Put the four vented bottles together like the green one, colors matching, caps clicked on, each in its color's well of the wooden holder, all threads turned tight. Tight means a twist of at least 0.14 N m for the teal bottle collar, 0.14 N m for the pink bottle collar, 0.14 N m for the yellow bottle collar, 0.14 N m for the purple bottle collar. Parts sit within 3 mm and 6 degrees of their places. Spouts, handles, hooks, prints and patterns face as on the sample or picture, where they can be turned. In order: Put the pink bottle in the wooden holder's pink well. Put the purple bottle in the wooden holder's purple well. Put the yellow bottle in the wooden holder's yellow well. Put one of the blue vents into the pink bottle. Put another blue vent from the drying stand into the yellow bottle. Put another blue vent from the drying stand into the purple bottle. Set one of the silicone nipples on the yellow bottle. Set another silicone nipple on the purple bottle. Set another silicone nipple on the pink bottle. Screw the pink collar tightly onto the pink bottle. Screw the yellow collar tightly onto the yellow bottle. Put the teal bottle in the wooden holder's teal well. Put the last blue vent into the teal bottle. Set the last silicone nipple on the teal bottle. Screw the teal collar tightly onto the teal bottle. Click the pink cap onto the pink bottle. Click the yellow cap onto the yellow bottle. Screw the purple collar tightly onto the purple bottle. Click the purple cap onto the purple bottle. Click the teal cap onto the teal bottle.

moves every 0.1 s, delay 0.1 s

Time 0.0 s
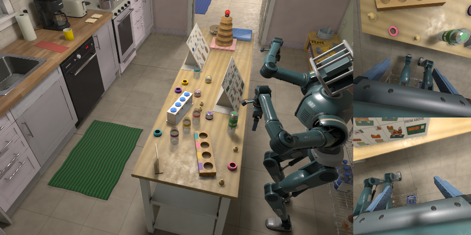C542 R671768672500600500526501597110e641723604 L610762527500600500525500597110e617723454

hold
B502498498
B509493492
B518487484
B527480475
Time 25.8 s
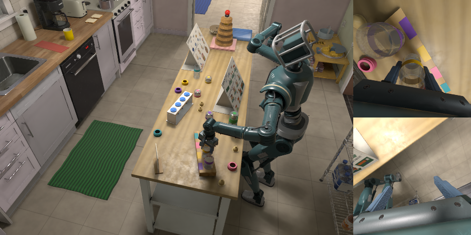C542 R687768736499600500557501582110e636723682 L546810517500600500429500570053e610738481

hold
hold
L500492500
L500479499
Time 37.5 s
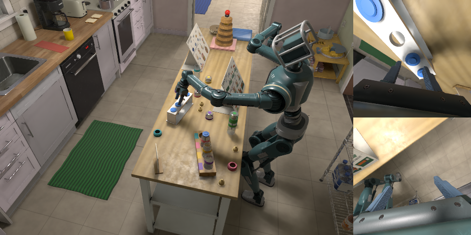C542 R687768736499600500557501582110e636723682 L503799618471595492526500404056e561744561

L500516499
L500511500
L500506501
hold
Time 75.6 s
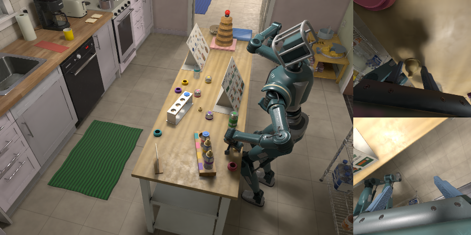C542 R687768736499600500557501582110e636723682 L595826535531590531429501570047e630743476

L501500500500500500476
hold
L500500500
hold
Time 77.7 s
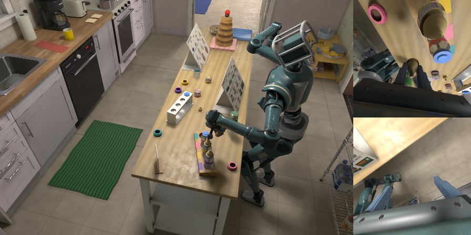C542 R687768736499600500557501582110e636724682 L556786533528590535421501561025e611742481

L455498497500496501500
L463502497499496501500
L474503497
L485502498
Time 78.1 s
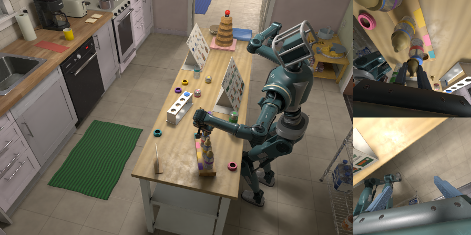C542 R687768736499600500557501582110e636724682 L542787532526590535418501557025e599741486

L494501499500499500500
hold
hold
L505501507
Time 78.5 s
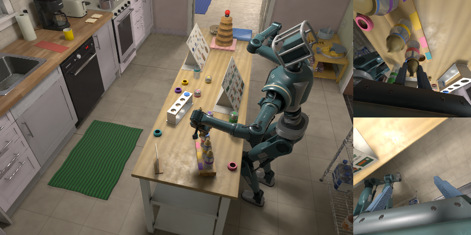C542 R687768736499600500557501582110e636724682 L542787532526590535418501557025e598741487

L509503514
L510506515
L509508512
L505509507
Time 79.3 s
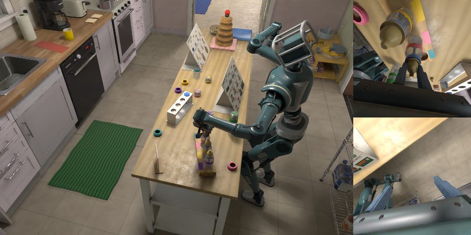C542 R687768736499600500557501582110e636724682 L546791538526590535418501557035e600741486

hold
hold
L500500500
hold
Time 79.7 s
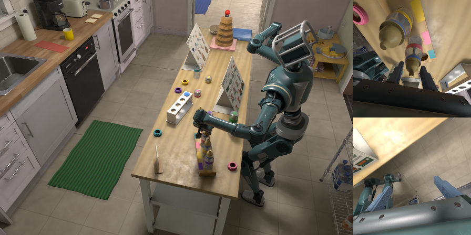C542 R687768736499600500557501582110e636724682 L546792538526590535418501557043e600741486

hold
L500488500
L501475499
L508468492498500502500e507503496
L516468484495500503527e516504491
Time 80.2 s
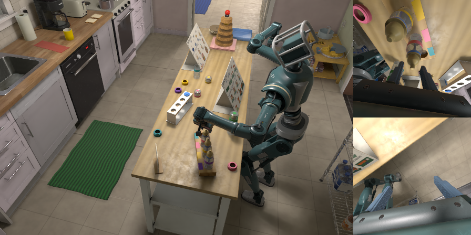C542 R687768736499600500557501582110e636724682 L547783537524591534418501557043e601742485

Re500500501 L526477475493500505500e527506487
L533491469491500506500
L533510469491500506500
L529525472492500505500e542497488
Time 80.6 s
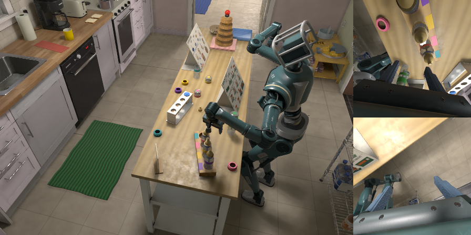C542 R687768736499600500557501582110e636724682 L559779525516596523417500557070e616744479

L526534475493500504500
L524537476493500504500
L523539477493501504500
L523540477493500504500
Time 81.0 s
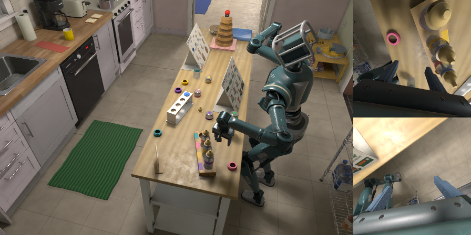C542 R687768736499600500557501582110e636724682 L571797513509599512418501557070e633742476

Re500500500 L523540477494500504500e535502500
Re500500500 L523539478494500504500e533503501
L521536480494500504500e529502503
Re500497499 L519532482494500504500
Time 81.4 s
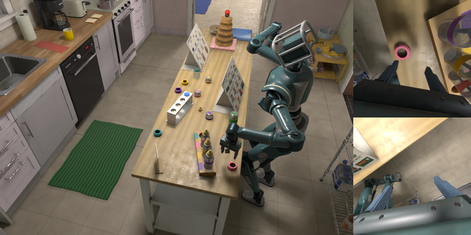C542 R687768736499600500557501582110e636724682 L580811505504600504418500557070e647743476

L514523486496500503500
L509514491498500502500
L504508495
L501502499499500500500
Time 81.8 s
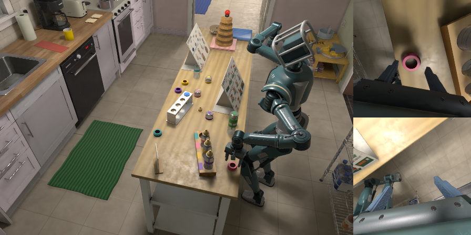C542 R687768736499600500557501582110e636723682 L584818500500600500418500557070e652742477

L500500500
hold
R498500499 L500501500
R491500495500498500500 L500508500e500506500
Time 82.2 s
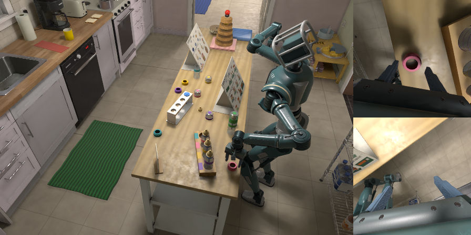C542 R687768736499600500557501582110e636723682 L584818500500600500418500557070e652742477

R481500489500496500500 L500516500
R470500483500493500500 L499518500
R464500479500492500500 L500516500
R469500482500493500500e487516470 L500511500
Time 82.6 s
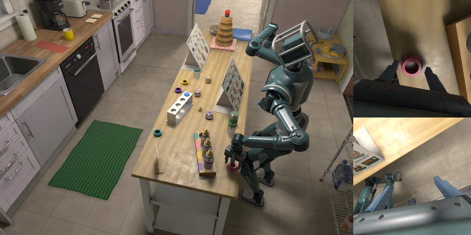C542 R675768729500600500549500587110e631725670 L584825500500600500418500557070e650744476

R475499485500495500500e490543487 L500507500
R480500489500496500500e494553498 L500505500500500500474
R484501492500496500500e499541501
R490500495e500523500
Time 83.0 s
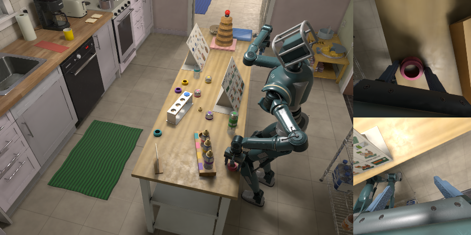C542 R666768724500600500543500590110e628743667 L584828500501600500418501557059e649745476

hold
hold
R500501500
hold
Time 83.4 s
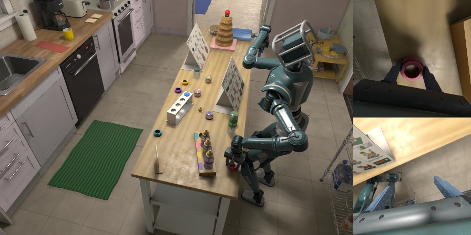C542 R665768724500600500543500590110e628745667 L584828500500600500418500557055e649745476

hold
hold
L500488500
L500475500e509496501
Re500499500 L501462501e512494502
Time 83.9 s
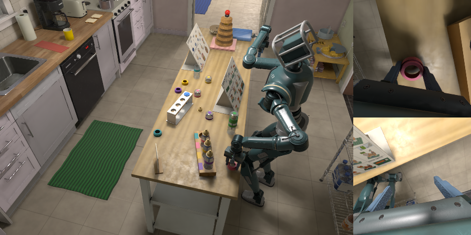C542 R665768724500600500543500590110e628745667 L584822500500600500418500557055e651743476

Re500498500 L500455500e511492502
Re500500500 L500451500e509490502
Re500502500 L500451500e506491502
L501451500e505492501
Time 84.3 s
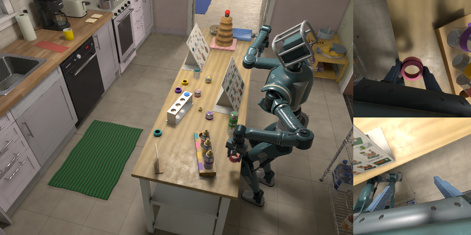C542 R665768724500600500543500590110e628745667 L584800500500600500418500557055e655740477

L500451500e502492500
L500454500e498491500
L499460500e497493499
L499471500
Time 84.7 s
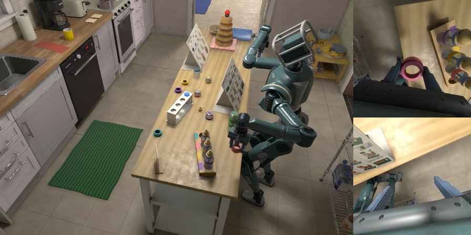C542 R665768724500600500543500590110e628745667 L584781500500600500418500557055e655737477

L499480500
L500491500
hold
hold
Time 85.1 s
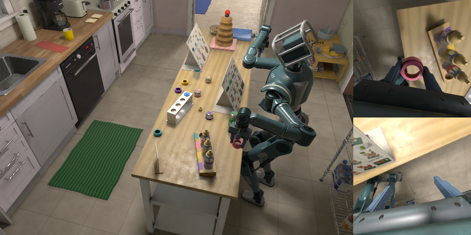C542 R665768724500600500543500590110e628745667 L584778500501600500418501557055e654735477

hold
B498501498
B495504495
B491507490
B486509486
B482512482
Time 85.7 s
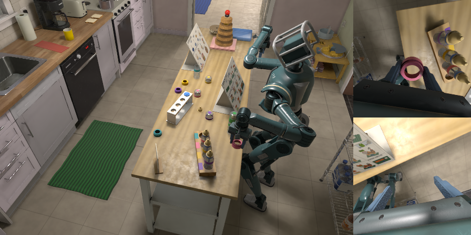C542 R669768721500600500545500589110e632745664 L583778499501600500419501559055e652735474

B479515479
B476518475
B473520472
B469522468
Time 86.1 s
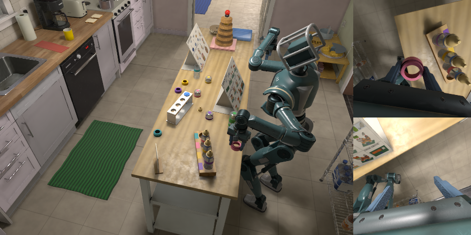C542 R681768710500600500551500586110e641745655 L581778495501600500423501564055e648735464

B465525464
B463527461
R500499499 B460529459
B457532455
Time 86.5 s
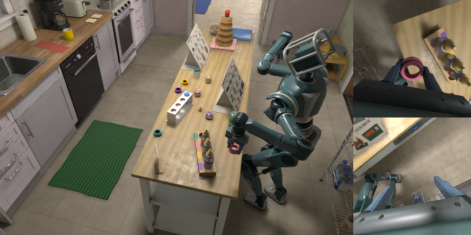C542 R700768692500600500560500580110e654745641 L577778489500600500431501572055e640735451

B455534452
B453536450
B451537449
B450538447
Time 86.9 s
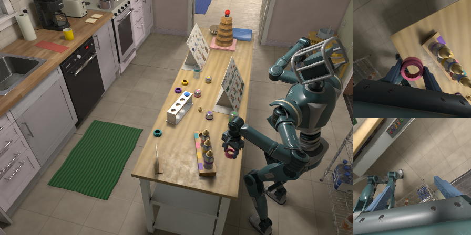C542 R721768664500600500571500571110e669745620 L570778482500600500442501581055e626735434

B448539445
B446541443
B445542442
B444543441
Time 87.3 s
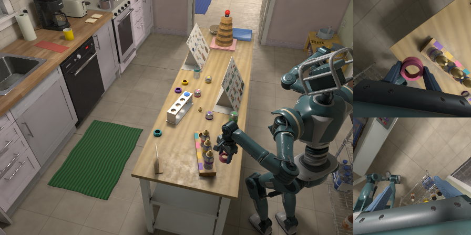C542 R741768629500600500581500558110e682745594 L561777474500600500456501590055e608735418

B443543440
B443543440
B443544439
B443544440
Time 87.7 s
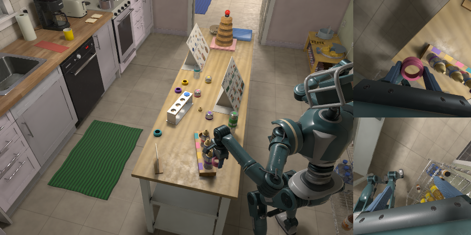C542 R755768589500600500591500542110e691745564 L550777468500600499473501596055e586735404

B444544440
B444543441
B445542441
B446541443
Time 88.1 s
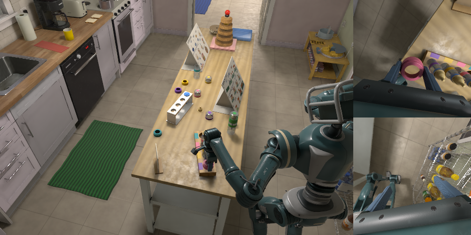C542 R761768546500600501597500526110e694745534 L538778464500600499491501600055e563735395

B447540444
B449539446
B451537448
B453535451
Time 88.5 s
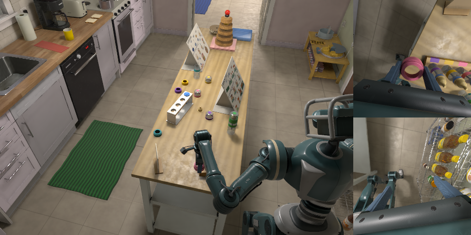C542 R760768506500600501600500509110e692745506 L527778463500600499507501600055e540735390

B454534452
B457532455
B460530458
B463527461
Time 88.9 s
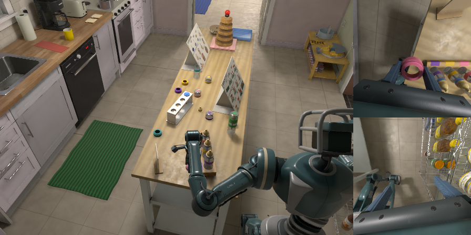C542 R754768473500600501600500495110e687745483 L517778463500600500521500598055e520735389

B466525464
B469523468
B472520471
B475517475
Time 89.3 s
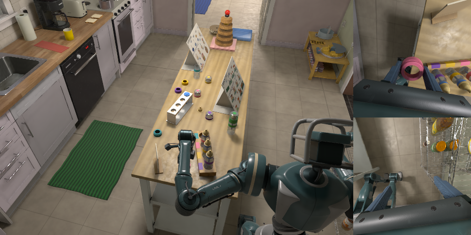C542 R746768447500600501599500484110e681745467 L509778464500600499532501595055e506735390

B479515478
B482513482
B486510486
B490507490
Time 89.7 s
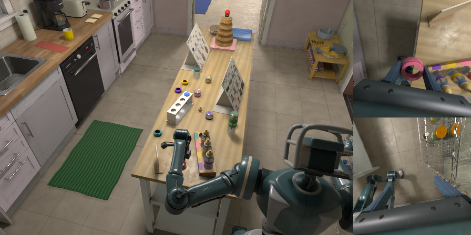C542 R741768436500600500598500479110e677745458 L505778465500600499537501593055e498735391

B494504494
hold
B498501498
B496502495
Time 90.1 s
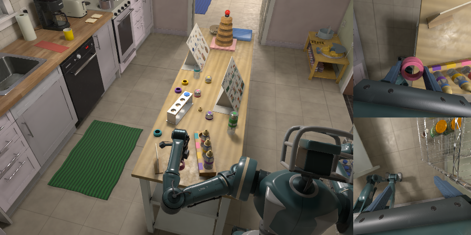C542 R740768432500600500597500477110e676745456 L505778465500600499539501592055e497735391

B493504492
B489506489
B486507486
B483509483
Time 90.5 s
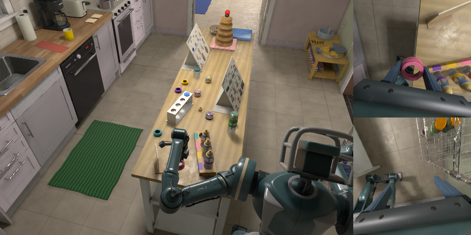C542 R737768425500600500597500474110e675745451 L503778465500600499542501591055e493735392

B480511480
B477513476
B474514473
B472515471
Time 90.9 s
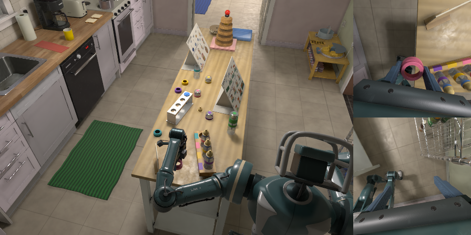C542 R732768412500600500595500468110e670745440 L501778466500600499547501588055e485735394

B469517468
B467519465
B464520463
L500500500 B461522460
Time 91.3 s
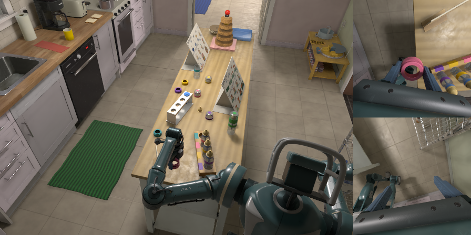C542 R721768391500600500591500459110e662745424 L496778468500600499555501583055e473735397

B458523457
B456525454
B455526453
B453528451
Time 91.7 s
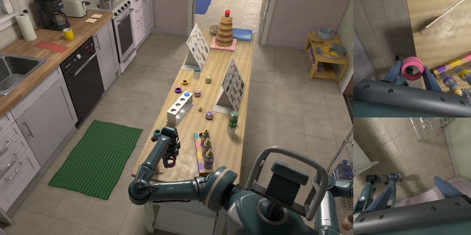C542 R704768365500600500585500448110e650745405 L491777470500600500566501575055e458735404

B450529448
B448530445
B447531444
B445532442
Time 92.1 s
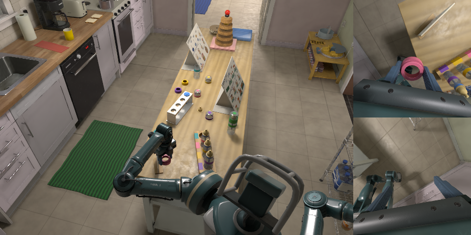C542 R675768333500600500574500433110e631745384 L484777475500600500578501562055e442735414

B444533441
B442534439
B440535438
B439536436
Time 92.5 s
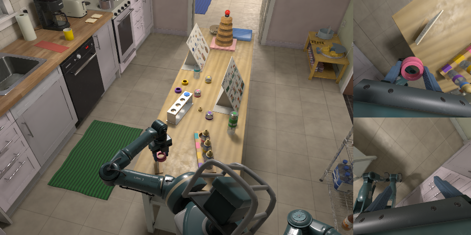C542 R640768307500600500561500421110e606745365 L478778480499600500588501547055e426735429

B438538434
B437538433
B436538433
B436538432
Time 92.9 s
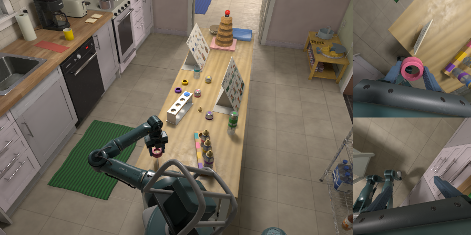C542 R603768288500600500546500411110e576745350 L474778487499600500595501531055e412735448

B435539431
B434540430
B433540430
B433540430
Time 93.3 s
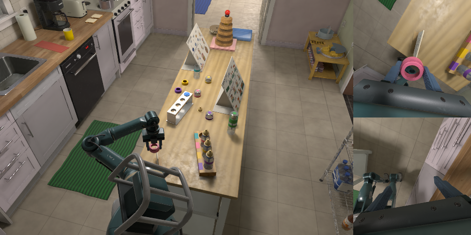C542 R555768274500600500527500404110e541745340 L470777496499600500599501511055e401735471

B434540430
B435540430
B435539431
B434539431
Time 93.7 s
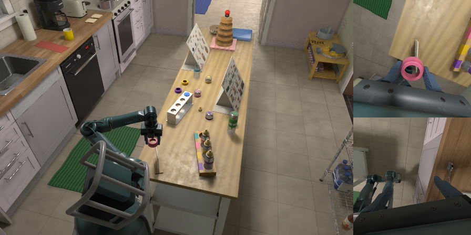C542 R505768271501600500506500400110e505745338 L468778505499600500599501490055e395735495

B434539431
B435539431
B436539432
B436538433
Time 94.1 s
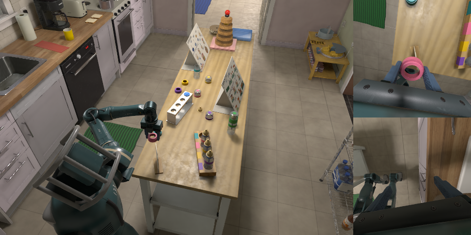C542 R455768278501600500485500401110e470745344 L468777515499600500595501469055e395735520

B438537435
B439537435
B440536436
B441535438
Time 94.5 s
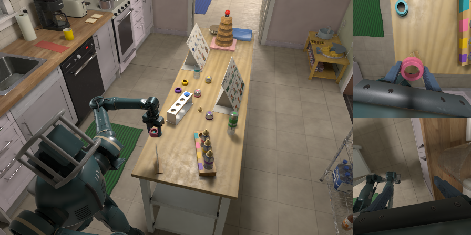C542 R406768296500600500464500407110e438745356 L471778525499600500586501449055e399735543

B443533440
B444533441
B445532442
B447531444
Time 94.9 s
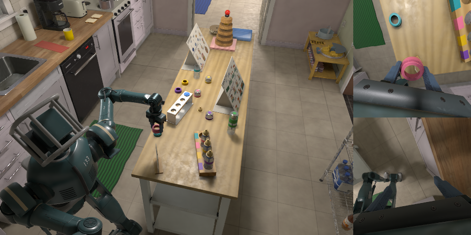C542 R370768319500600500448500415110e412745372 L474778532500600500576501435055e407735563

B449529447
B451528449
B453527451
B455526453
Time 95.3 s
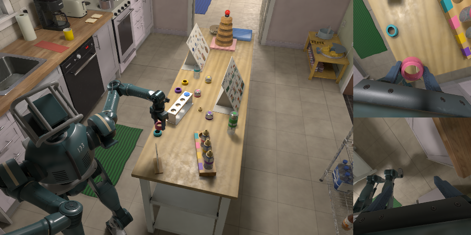C542 R345768341500600500437500423110e392745389 L477778537500600500566501425055e416735579

B458524456
B461522459
B462521461
B465520464
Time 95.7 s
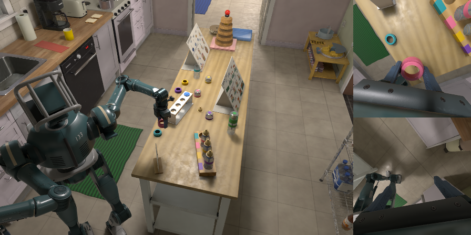C542 R324768364500600500427500432110e378745406 L481778542500600500556501417055e426735590

B468518466
B470516469
B472515472
B475514475
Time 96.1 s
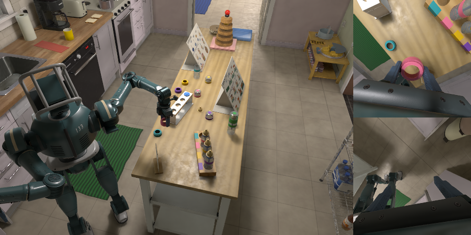C542 R311768383500600500421500439110e368745419 L485778545500600500547501412055e434735598

B479512478
B482510481
B484508484
B487506487
